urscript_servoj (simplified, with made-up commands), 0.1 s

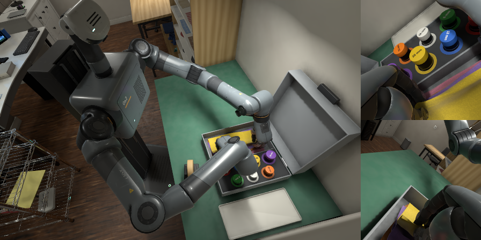R joints 56 52 -60 95 122 -70 -77, 488 -61 818, -10 19 -98, -45 87 21, 0, tips 17 45 121, 24 57 124, 6 55 123, -14 43 56. L joints 53 20 -42 75 56 -77 -15, 637 8 818, -10 20 -98, -46 86 22, 0, tips 17 -45 120, 25 -58 124, 6 -54 122, -14 -42 57. Torso joints 591. Base. Camera 476 -449 1599, -22 55 -80, 97 19 -13
right: servoj([0.9711, 0.9128, -1.0546, 1.6585, 2.1249, -1.2200, -1.3431])
right: rq_move(255)
right: set_thumb([0.017, 0.045, 0.121])
right: set_index([0.024, 0.057, 0.124])
right: set_middle([0.006, 0.055, 0.123])
right: set_ring([-0.014, 0.043, 0.056])
left: servoj([0.9314, 0.3497, -0.7410, 1.3016, 0.9824, -1.3491, -0.2575])
left: rq_move(255)
left: set_thumb([0.017, -0.045, 0.120])
left: set_index([0.025, -0.058, 0.124])
left: set_middle([0.006, -0.054, 0.122])
left: set_ring([-0.014, -0.042, 0.057])
set_torso([0.591])
set_base([0.000, 0.000, 0.0000])

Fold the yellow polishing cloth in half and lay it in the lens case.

right: servoj([0.9622, 0.9125, -1.0501, 1.6509, 2.1297, -1.2230, -1.3573])
right: set_thumb([0.021, 0.068, 0.109])
right: set_index([0.023, 0.043, 0.118])
right: set_middle([0.006, 0.042, 0.116])
right: set_ring([-0.013, 0.043, 0.056])
left: servoj([0.9410, 0.3394, -0.7465, 1.2820, 0.9817, -1.3496, -0.2585])
left: set_thumb([0.021, -0.068, 0.108])
left: set_index([0.024, -0.042, 0.118])
left: set_middle([0.006, -0.043, 0.117])
left: set_ring([-0.013, -0.043, 0.056])
set_base([0.000, 0.000, -0.0003])
